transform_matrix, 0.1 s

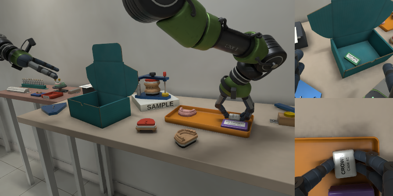R 414 -589 27, 30 -12 -95, -33 -94 2, 31, tips 0 -23 145, 12 25 147, -12 25 147. L 441 86 189, 46 -68 -57, -83 -56 0, 126, tips 0 75 145, 12 -74 147, -12 -74 147. Base. Camera -229 -404 287, 94 17 -29, 16 -99 -6
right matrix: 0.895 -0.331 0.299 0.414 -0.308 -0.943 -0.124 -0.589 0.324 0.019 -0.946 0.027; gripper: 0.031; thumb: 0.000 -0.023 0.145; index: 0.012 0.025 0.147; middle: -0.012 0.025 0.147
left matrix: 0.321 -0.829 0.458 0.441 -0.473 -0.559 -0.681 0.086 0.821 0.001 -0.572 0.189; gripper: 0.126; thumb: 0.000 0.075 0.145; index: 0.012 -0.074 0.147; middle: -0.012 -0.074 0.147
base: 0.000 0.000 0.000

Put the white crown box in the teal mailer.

right matrix: 0.895 -0.331 0.300 0.414 -0.307 -0.943 -0.124 -0.589 0.324 0.019 -0.946 0.048; gripper: 0.016; thumb: 0.000 -0.013 0.142; index: 0.012 0.014 0.144; middle: -0.012 0.017 0.144
left matrix: 0.320 -0.829 0.459 0.441 -0.472 -0.559 -0.682 0.086 0.822 0.001 -0.570 0.189
